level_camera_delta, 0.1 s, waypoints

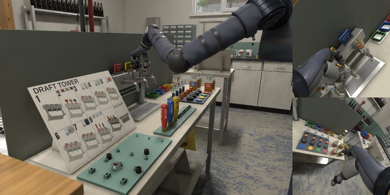R 632 7 1471, 0 100 0, -65 0 76, 96, tips 15 -12 123, 21 106 124, 4 106 125, -13 107 122, -28 104 102. L -29 165 1216, 0 100 1, 70 1 -71, 37, tips 15 -21 124, 24 -73 125, 7 -73 125, -10 -40 65, -21 -39 59. Base. Camera 1233, 0 26 97, 100 0 0

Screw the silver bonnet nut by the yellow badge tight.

R499500500 L500500501499467500493t500496500i500504500m500504500r500500501l500500500 B500500500
